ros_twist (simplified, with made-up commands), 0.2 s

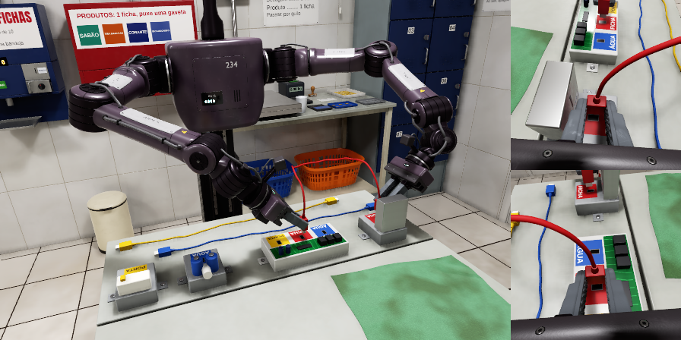R 533 86 82, -1 74 -67, 100 2 0, 21. L 524 320 84, 5 -75 -66, -100 -5 -2, 21. Base. Camera 1199 -199 520, -89 24 -39, 28 96 -5

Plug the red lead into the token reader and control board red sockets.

right_twist: {linear: {x: -0.009, y: -0.017, z: -0.040}, angular: {x: 0.05, y: 0.04, z: 0.00}}
right_gripper: {position: 0.000}
left_twist: {linear: {x: 0.004, y: 0.017, z: -0.041}, angular: {x: -0.02, y: -0.04, z: -0.04}}
left_gripper: {position: 0.000}
cmd_vel: {linear: {x: 0.000, y: 0.000}, angular: {z: 0.00}}
